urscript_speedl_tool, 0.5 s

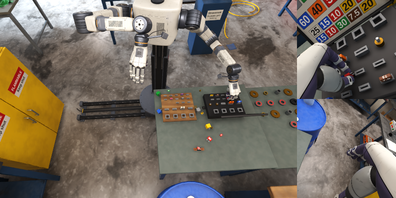R -51 639 527, 0 100 0, -22 0 -98, 96, tips 15 -12 123, 21 106 124, 4 106 125, -13 107 122, -28 104 102. L 557 1076 625, 0 100 -5, -16 5 99, 0, tips 15 -39 125, 16 -57 126, 6 -43 74, -10 -41 66, -21 -39 59. Base. Camera 2019, -3 86 50, 100 4 0

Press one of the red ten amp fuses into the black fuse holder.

speedl(in_tool([0.000, 0.000, 0.000, 0.00, 0.00, 0.00]), a=5) # right
rq_move(0) # right
set_thumb([0.000, 0.000, 0.000]) # right
set_index([0.000, 0.000, 0.000]) # right
set_middle([0.000, 0.000, 0.000]) # right
set_ring([0.000, 0.000, 0.000]) # right
set_little([0.000, 0.000, 0.000]) # right
speedl(in_tool([0.000, -0.003, -0.053, 0.00, 0.00, 0.00]), a=5) # left
rq_move(255) # left
set_thumb([0.000, -0.007, -0.001]) # left
set_index([0.000, 0.006, -0.001]) # left
set_middle([0.000, 0.000, -0.010]) # left
set_ring([0.000, 0.000, -0.010]) # left
set_little([0.001, -0.002, -0.007]) # left
set_base([0.000, 0.000, 0.000])
